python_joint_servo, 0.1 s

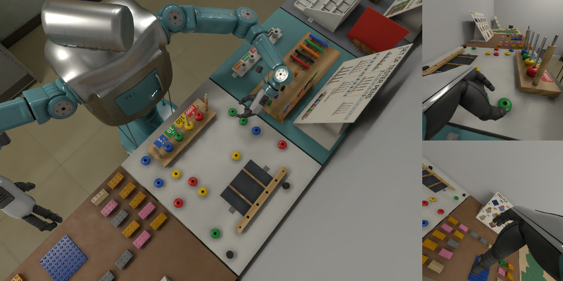R joints 30 114 25 105 113 -88 24, 394 -408 1218, 0 0 -100, 100 0 0, 96, tips 15 -12 123, 21 106 124, 4 106 125. L joints 63 62 -54 84 124 -80 -28, 457 277 875, -52 -38 -77, -59 81 0, 29, tips 15 -17 124, 15 -77 125, 7 -44 74. Torso joints 219. Base. Camera 709 -135 1882, -22 21 -95, 68 73 1
right.servo_j([0.516, 1.987, 0.440, 1.832, 1.968, -1.538, 0.415])
right.gripper.move(0.096)
right.move_thumb(0.015, -0.012, 0.123)
right.move_index(0.021, 0.106, 0.124)
right.move_middle(0.004, 0.106, 0.125)
left.servo_j([1.100, 1.078, -0.935, 1.468, 2.168, -1.391, -0.493])
left.gripper.move(0.029)
left.move_thumb(0.015, -0.017, 0.124)
left.move_index(0.015, -0.077, 0.125)
left.move_middle(0.007, -0.044, 0.074)
torso.move(0.219)
base.move(0.000, 0.000, 0.000)

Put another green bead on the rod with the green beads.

left.servo_j([1.093, 1.077, -0.936, 1.470, 2.165, -1.387, -0.499])
left.move_thumb(0.015, -0.016, 0.124)
left.move_index(0.015, -0.078, 0.125)
